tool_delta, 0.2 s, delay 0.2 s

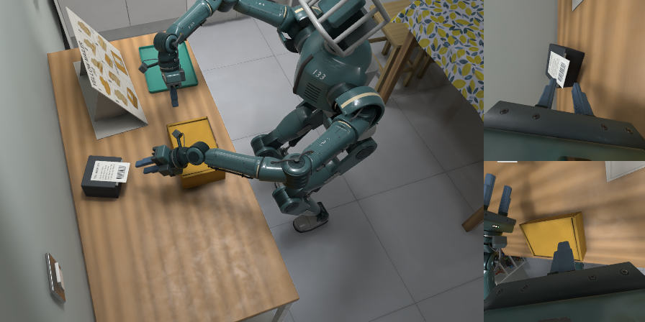R -158 1147 988, 11 91 -41, -29 42 86, 0. L -245 1208 762, -86 50 4, 50 86 -2, 32. Base. Camera 2120, 5 83 55, 100 -6 0

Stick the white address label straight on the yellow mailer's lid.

R500500500500500500501 L499502551509500500500 B500500500
